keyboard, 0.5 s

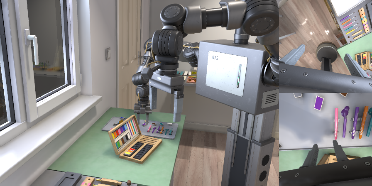R 32 685 1615, 0 100 0, 100 0 -6, 41. L 82 298 796, 0 100 0, -53 0 85, 110. Base. Camera 756, 1 29 96, 100 -2 0

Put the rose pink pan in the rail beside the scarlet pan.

R> a113 f1 w30 q8
